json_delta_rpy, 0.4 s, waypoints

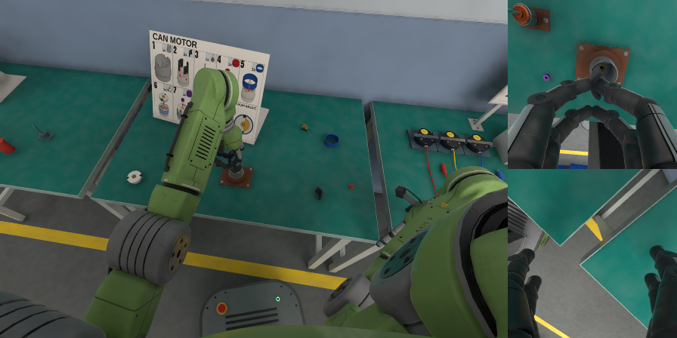R 236 -444 43, 2 0 -100, 54 -84 1, 126, tips 18 -74 147, 18 74 147, -18 74 147, -18 -74 147. L 490 9 118, 1 0 -100, -20 -98 0, 0, tips 18 8 147, 18 -8 147, -18 -6 146, -18 6 146. Base. Camera 100 -11 687, 52 -8 -85, -15 -99 0

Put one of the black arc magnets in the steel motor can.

{"right": {"position": {"x": -0.1, "y": 0.0, "z": 0.0}, "rotation": {"roll": -0.1, "pitch": -0.1, "yaw": 0.0}}, "left": {"position": {"x": 2.6, "y": 8.0, "z": -7.1}, "rotation": {"roll": 0.1, "pitch": 0.1, "yaw": -5.2}, "thumb": {"thumb_x": 0.0, "thumb_y": -9.5, "thumb_z": -4.1}, "index": {"index_x": 0.0, "index_y": 13.2, "index_z": -6.2}, "middle": {"middle_x": 0.0, "middle_y": 10.9, "middle_z": -5.5}, "ring": {"ring_x": 0.0, "ring_y": -11.9, "ring_z": -5.3}}, "base": {"forward": -0.1, "left": 0.7, "turn_left": 0.0}}
